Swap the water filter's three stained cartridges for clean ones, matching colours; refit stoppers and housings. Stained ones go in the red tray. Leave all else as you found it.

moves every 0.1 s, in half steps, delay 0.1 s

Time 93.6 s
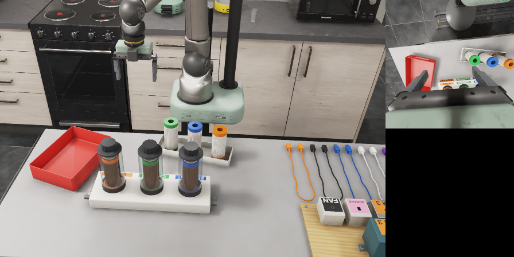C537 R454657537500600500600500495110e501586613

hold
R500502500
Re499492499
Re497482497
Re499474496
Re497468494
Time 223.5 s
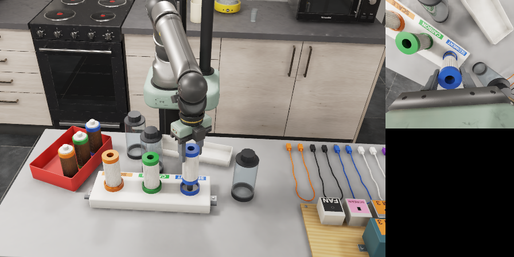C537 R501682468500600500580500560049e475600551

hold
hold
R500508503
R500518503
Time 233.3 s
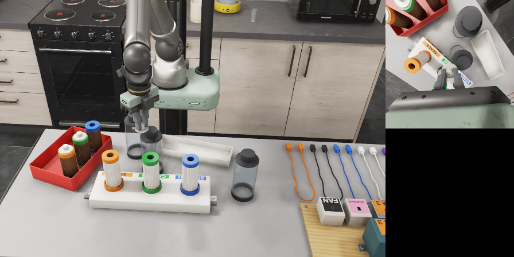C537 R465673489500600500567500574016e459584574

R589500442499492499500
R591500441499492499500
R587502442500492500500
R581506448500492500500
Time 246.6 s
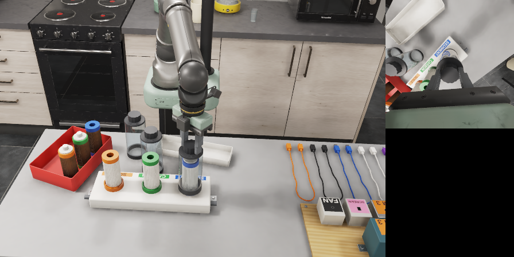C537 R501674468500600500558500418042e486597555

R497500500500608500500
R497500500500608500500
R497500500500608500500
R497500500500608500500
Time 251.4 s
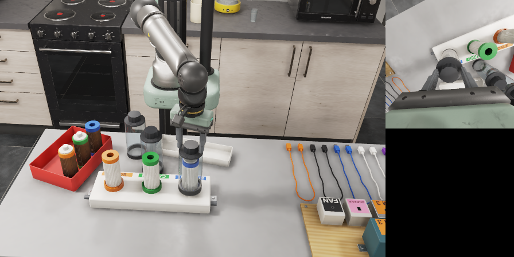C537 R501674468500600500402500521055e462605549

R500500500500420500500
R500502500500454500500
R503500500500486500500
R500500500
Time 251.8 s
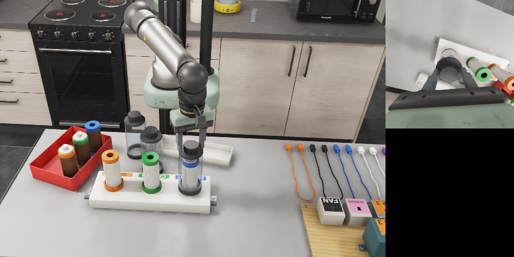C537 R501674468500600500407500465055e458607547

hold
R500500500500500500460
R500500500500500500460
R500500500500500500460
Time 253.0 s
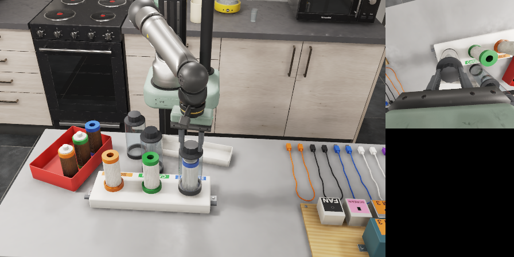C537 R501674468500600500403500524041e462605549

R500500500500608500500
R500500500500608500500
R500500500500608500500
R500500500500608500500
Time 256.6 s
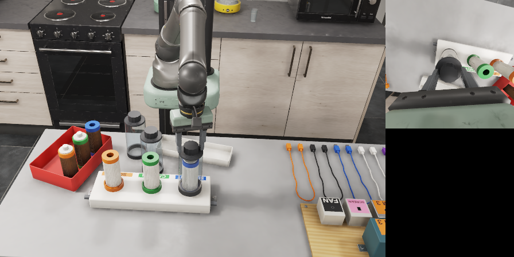C537 R501675468500600500404500472055e497598556

R500500500500428500500
R497500500500408500500
R500500500500396500500
R500500500500392500500
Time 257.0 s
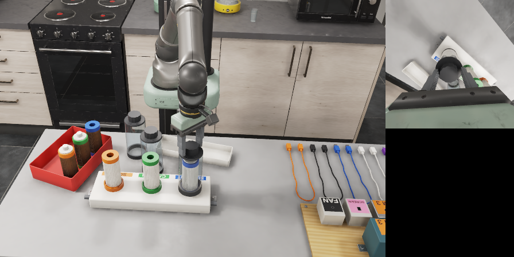C537 R500675467500600500434500425055e494597556

R500500500501392499500
R500500500500392500500
R500500500500392500500
R501500501500392500500
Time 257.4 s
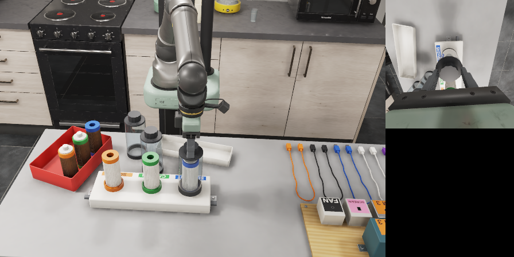C537 R501675467500600500512500401055e489597555

R500502500500392500500
R500500500500394500500
R500500500500392500500
R500500500501392501500
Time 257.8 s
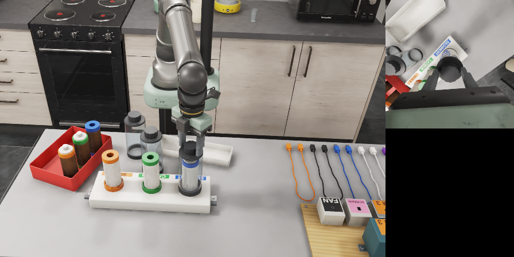C537 R501675468500600500587499451055e483597555

R500500500501392501500e472504494
R500500500500392500500
R500500500500394500500
R501500501500394500500
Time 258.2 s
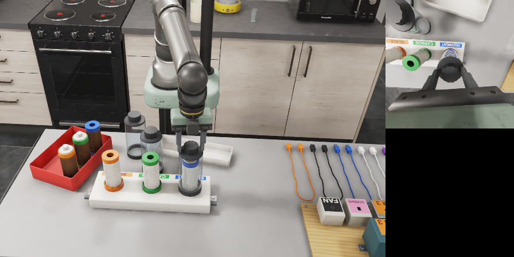C537 R501675468500600500595500531055e477598553

R500500500501392499500
R499500499500392500500
R501502499500392500500
R501500501500392500500
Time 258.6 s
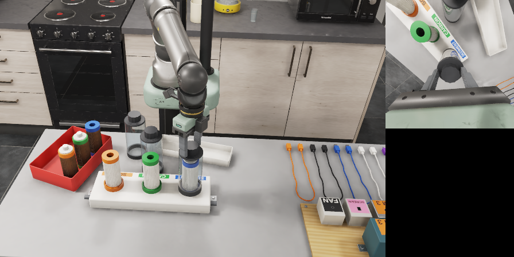C537 R501675467500600500550500587055e474599552

R500500500500392500500
R499500501500392500500
R500500500500392500500
R500500500500394500500e472516491
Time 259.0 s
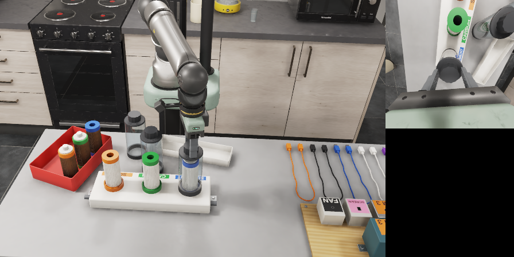C537 R501675468500600500459500591055e468601551

R500500500500394500500
R499500499500392500500
R500500500500392500500
R500502500500392500500
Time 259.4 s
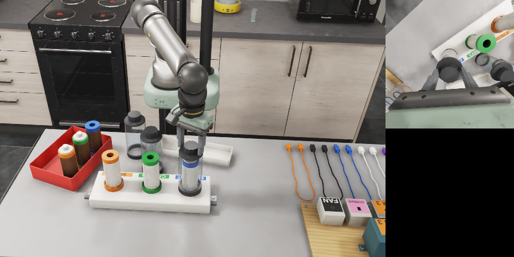C537 R501675468500600500405500532055e462605549

R500500500500398500500
R501500501500410500500
R500500500500436500500
R500500500500472500500
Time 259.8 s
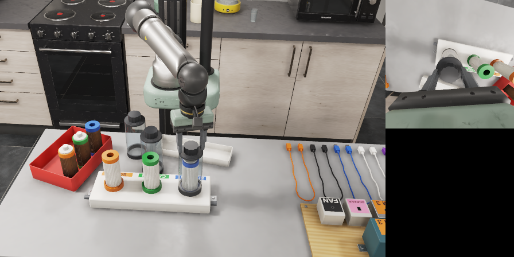C537 R501675468500600500405500470055e459607548

hold
hold
hold
R500500500500500500460
R500500500500500500460
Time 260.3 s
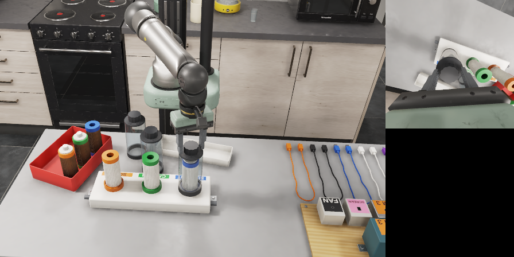C537 R501675468500600500407500464055e459607547

R500500500500500500460
R499500499500500500490
R499500499500516500490
R499500499500544500490
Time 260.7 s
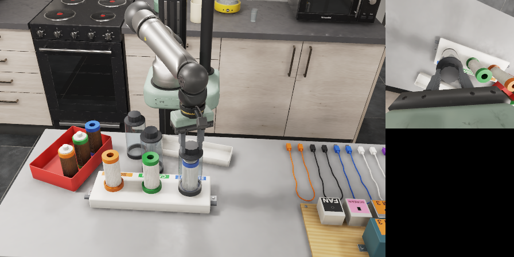C537 R501675468500600500405500468041e459607547

R500500500500570500500
R499500499500592500500
R499500499500604500500
R499500499500608500500e516490504
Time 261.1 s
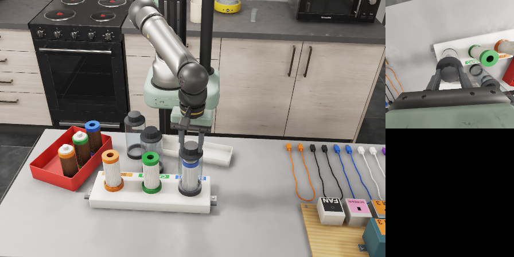C537 R501675468500600500406500533041e463604549

R499500499500608500500
R499500499500608500500
R499500499500608500500
R499500499500608500500
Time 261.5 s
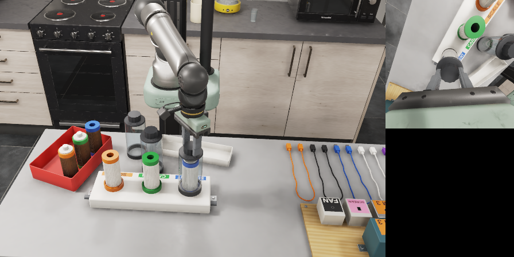C537 R501675468500600500462500592041e467602550

R499500499500608500500
R499500499499608501500
R499500499499608501500
R499500499499608501500
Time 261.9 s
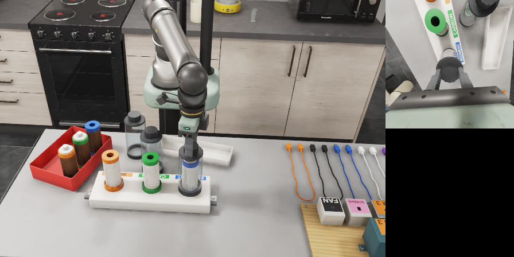C537 R501675468501600500533500594041e471600552

R497500500500608503500
R497500500501608501500
R497500500501608501500
R497500500501608501500
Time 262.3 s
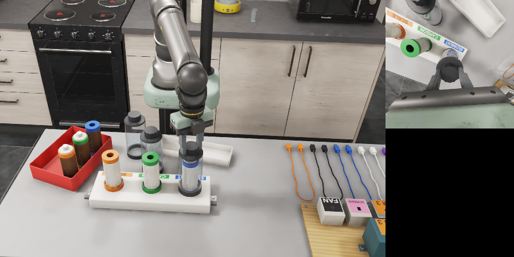C537 R501675468501600500596499529041e478598553

R497500500501608501500
R497500500501606501500
R499500499501606501500e516500501
R499500499501608501500
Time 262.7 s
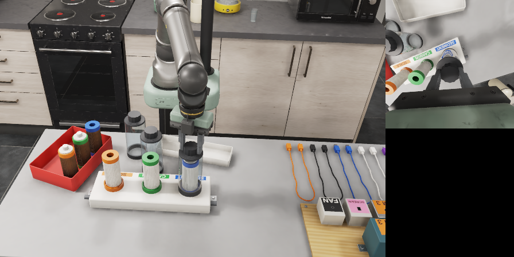C537 R501675468500600500586500449041e482597554

R497500500501608501500
R499500499500608500500
R499500499500608500500
R499500499500608500500
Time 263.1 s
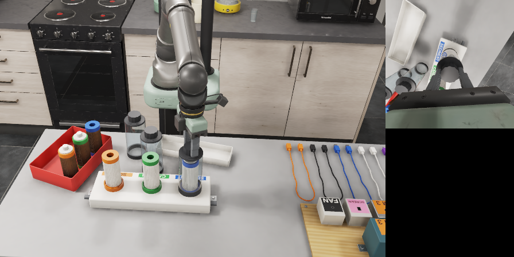C537 R501675468500600500519500402041e488597555

R499500499500608500500
R499500499500606500500
R499500499500606500500
R499500499500608500500
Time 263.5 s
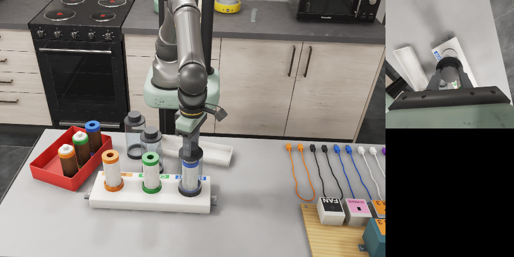C537 R501675468500600500441500419041e493597556

R499500499500602500500
R499500499500592500500
R499500499500568500500
R497500500500538500500
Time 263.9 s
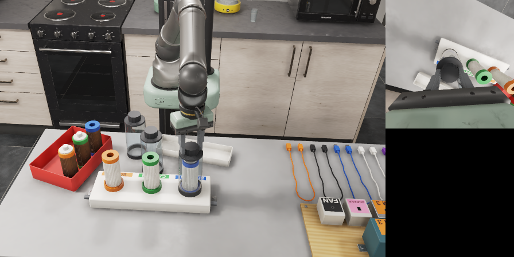C537 R501676468500600500405500470043e497598556

hold
hold
R499500499501506501524
hold
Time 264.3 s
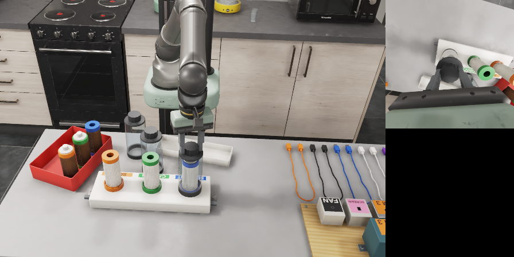C537 R501675467500600500403500474059e497598556

hold
hold
R501498501500500500500
R500482500500488500500
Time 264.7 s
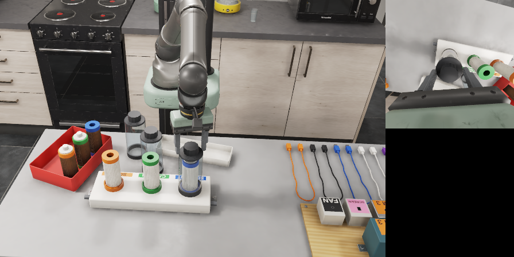C537 R501675467500600500403500476066e498598556

R499468501500474500500
R493470504500468500500
R483478508500468500500
R457488517500468500500
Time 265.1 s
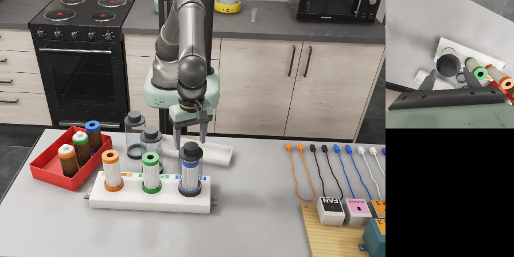C537 R500670468500600500409500457066e496597557

R433498527501468499500
R415502533501468499500
R405506538500468500500
R402508540500468500500
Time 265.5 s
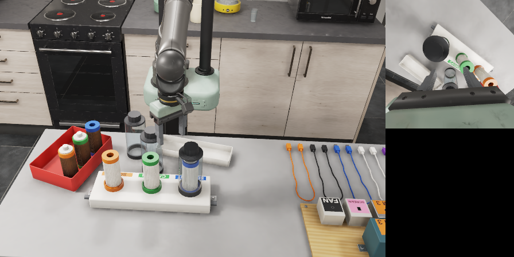C537 R481670475500600500425500434066e486590563

R402510540500468500500
R402512540500468500500
R402512540500468500500
R402512538500468500500
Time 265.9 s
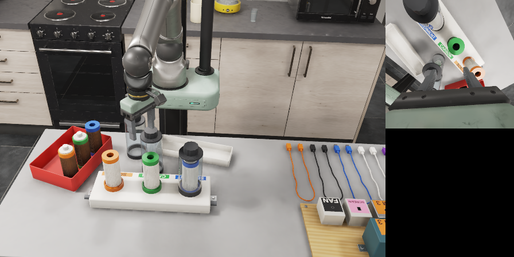C537 R461672483500600500441500419066e479586567

R402512538500468500500
R402514540501468501500
R402516540501468501500
R404516539500468500500
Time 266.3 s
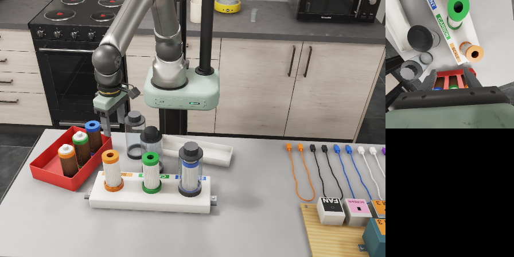C537 R439675491500600500463500407066e470584570

R404518539500468500500e452502511
R408520538500468500500
R414522535500468500500
R433524527500468500500
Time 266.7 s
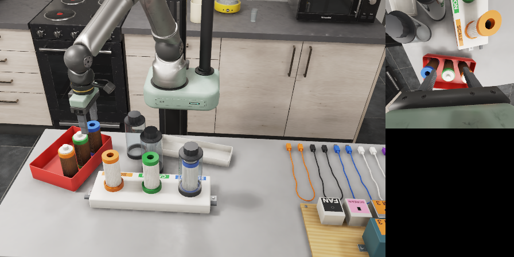C537 R418679499501600500487500401066e460585572

R456522518500468500500
R477518508500468503500
R491514503500468503500
R499508501500478500500
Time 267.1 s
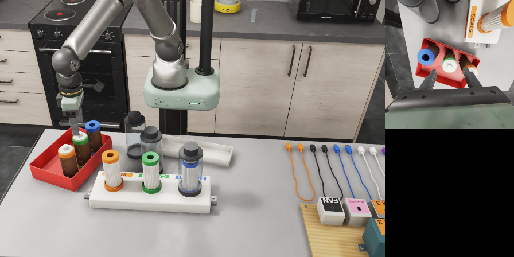C537 R409684502500600500515500401066e454587571

R500504500500488500500
R500502500500494500500
hold
hold
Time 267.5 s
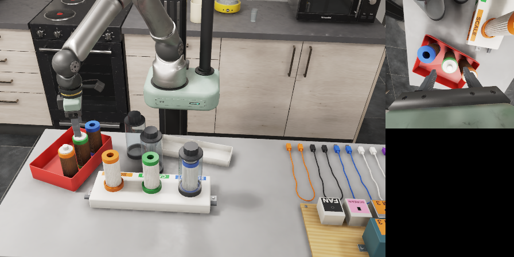C537 R409684502500600500521500402066e453587572

hold
R500516500500500500466
R500530500
R501530499
R500522500
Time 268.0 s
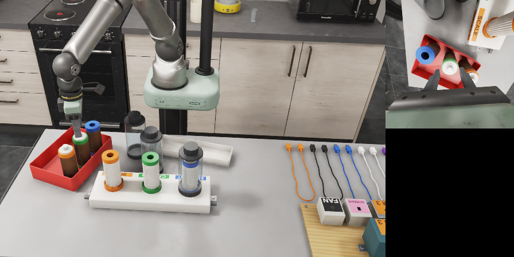C537 R409689502500600500521500402032e452588570

R500512500
hold
hold
R500500500500500500468
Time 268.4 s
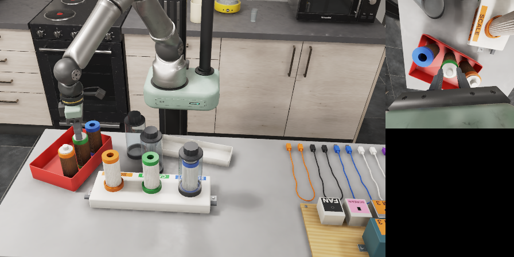C537 R409691502500600500521500402032e452589569

hold
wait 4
R500498500
R500496500
R500494500
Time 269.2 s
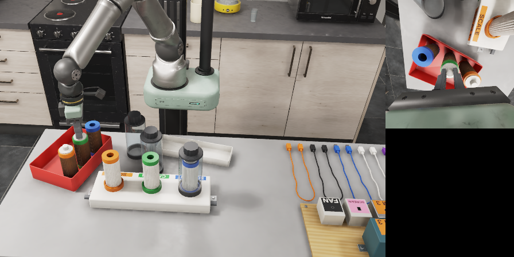C537 R409691502500600500521500402016e452589569

hold
R500496500
R500496500
R500494500
